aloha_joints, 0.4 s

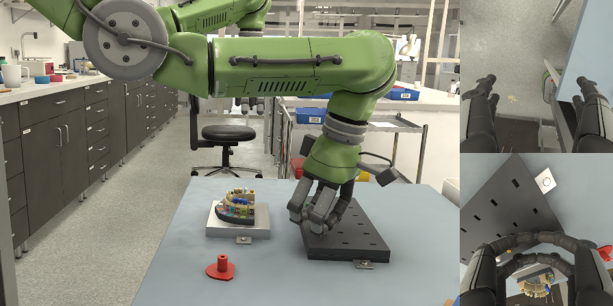R joints -2 6 32 53 145 126 -90, 496 -140 31, -17 15 -97, -66 -75 0, 4, tips 18 -10 131, 18 10 131, -18 6 130, -18 -6 130. L joints 20 -21 72 57 53 -139 123, 453 332 157, 0 0 -100, 0 -100 0, 126, tips 18 74 147, 18 -74 147, -18 -74 147, -18 74 147. Torso joints 845. Base. Camera 307 -755 298, 9 97 -24, 100 -9 2
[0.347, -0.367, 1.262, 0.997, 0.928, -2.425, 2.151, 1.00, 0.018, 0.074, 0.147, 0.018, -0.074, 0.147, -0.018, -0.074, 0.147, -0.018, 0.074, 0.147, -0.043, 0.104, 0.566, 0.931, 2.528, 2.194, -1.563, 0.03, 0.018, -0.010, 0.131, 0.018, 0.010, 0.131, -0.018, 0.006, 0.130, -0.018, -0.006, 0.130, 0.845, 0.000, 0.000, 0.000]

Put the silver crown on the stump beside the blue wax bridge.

[0.348, -0.369, 1.264, 0.999, 0.928, -2.426, 2.150, 1.00, 0.018, 0.074, 0.147, 0.018, -0.074, 0.147, -0.018, -0.074, 0.147, -0.018, 0.074, 0.147, -0.094, -0.075, 0.789, 1.020, 2.363, 2.436, -1.749, 0.00, 0.018, -0.007, 0.129, 0.018, 0.003, 0.128, -0.018, 0.003, 0.128, -0.018, -0.003, 0.128, 0.845, 0.000, 0.000, 0.000]
